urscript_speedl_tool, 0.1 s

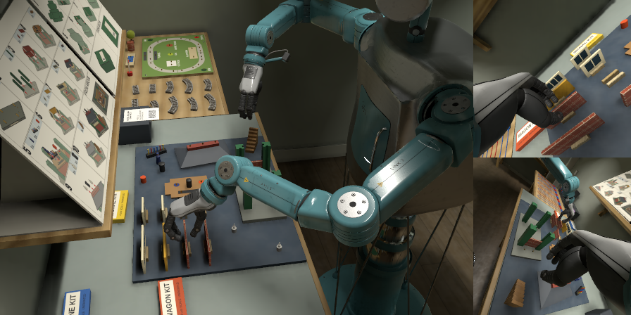R 38 752 1242, -2 100 -4, -37 -5 -93, 25, tips 15 27 124, 21 67 125, 4 67 125. L -127 844 835, -7 100 -1, 99 7 15, 21, tips 15 -29 124, 21 -65 125, 4 -65 125. Base. Camera 915, 0 60 80, 100 1 0

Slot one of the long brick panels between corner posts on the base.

speedl(in_tool([0.000, 0.000, 0.000, 0.00, 0.00, 0.00]), a=5) # right
rq_move(189) # right
set_thumb([0.000, 0.000, 0.000]) # right
set_index([0.000, 0.000, 0.000]) # right
set_middle([0.000, 0.000, 0.000]) # right
speedl(in_tool([0.000, -0.003, 0.021, 0.00, 0.00, 0.00]), a=5) # left
rq_move(220) # left
set_thumb([0.000, -0.010, 0.000]) # left
set_index([0.000, 0.010, 0.000]) # left
set_middle([0.000, 0.010, 0.000]) # left
set_base([0.000, 0.000, 0.00])
